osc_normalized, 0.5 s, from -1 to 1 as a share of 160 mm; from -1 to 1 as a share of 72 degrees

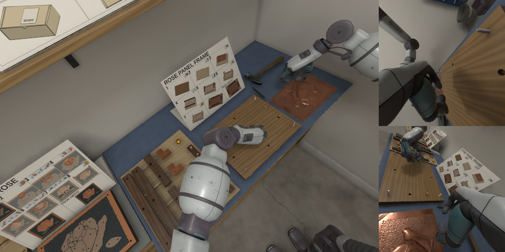R 686 -346 909, 0 0 -100, 52 85 0, 12, tips 25 36 133, 26 81 135, 8 55 93. L 607 -22 891, 55 -56 -63, 71 70 0, 9, tips 24 -38 133, 26 -79 136, 8 -55 93. Base. Camera 341 328 1607, 52 -16 -84, -52 -84 -16

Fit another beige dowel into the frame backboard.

[0.000, 0.000, 0.000, 0.000, 0.000, 0.000, 0.80, 0.000, 0.000, 0.000, 0.000, 0.000, 0.000, 0.000, 0.000, 0.000, -0.323, 0.789, -0.028, 0.006, 0.006, 0.065, 0.85, 0.000, 0.000, 0.000, 0.000, 0.000, 0.000, 0.000, 0.000, 0.000, 0.000, 0.000, 0.000]
